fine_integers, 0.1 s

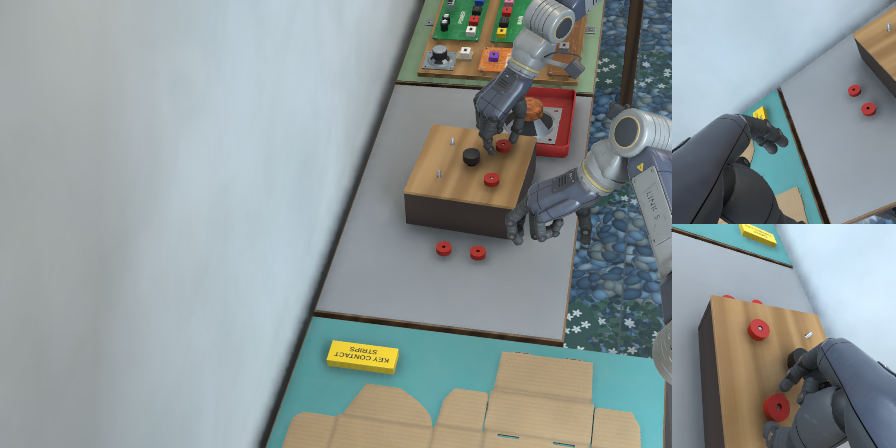R 492 -153 99, 0 0 -100, 74 67 0, 21, tips 14 22 124, 15 72 125, 7 44 74, -10 40 66, -21 38 58. L 401 184 191, 0 0 -100, -100 0 0, 84, tips 15 3 125, 24 -96 125, 7 -96 125, -10 -40 66, -21 -39 59. Base. Camera 424 1342 1288, 19 -71 -67, -98 -17 -10
49229,-15284,9934,-12735,-28718,53,2059,1436,2217,12394,1481,7196,12515,654,4357,7368,-1014,4002,6580,-2138,3827,5807,40131,18421,19132,22168,-22222,-43,8355,1500,257,12457,2393,-9581,12548,690,-9617,12486,-1023,-3979,6636,-2132,-3938,5949,0,0,0

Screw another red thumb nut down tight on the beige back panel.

49245,-15219,9937,-8682,-30216,45,2088,1405,2194,12397,1471,7188,12494,650,4376,7395,-1023,4004,6562,-2130,3876,5893,40121,18423,19137,22166,-22218,-39,8389,1513,289,12442,2388,-9569,12541,686,-9636,12486,-1031,-3982,6650,-2096,-3942,5951,-6,2,0
